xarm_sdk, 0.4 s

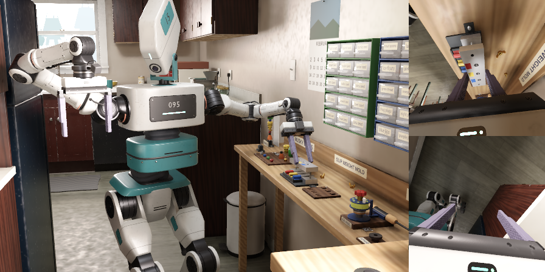R 281 -383 277, 0 0 -100, 0 -100 0, 128. L 387 461 82, 53 -22 -82, 38 93 0, 50. Base. Camera 1605 -788 510, -83 53 -19, 54 84 -1
right.set_servo_cartesian([280.8, -382.8, 276.6, 180.0, 0.0, 0.0])
right.set_gripper_position(850)
left.set_servo_cartesian([386.7, 461.2, 81.8, -179.7, 35.3, 157.9])
left.set_gripper_position(331)
base.move(0.0, 0.0, 0.0)

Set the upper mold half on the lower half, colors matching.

right.set_servo_cartesian([280.7, -383.0, 276.5, 180.0, 0.0, 0.0])
left.set_servo_cartesian([385.9, 461.2, 72.5, -179.8, 35.3, 157.8])
left.set_gripper_position(263)
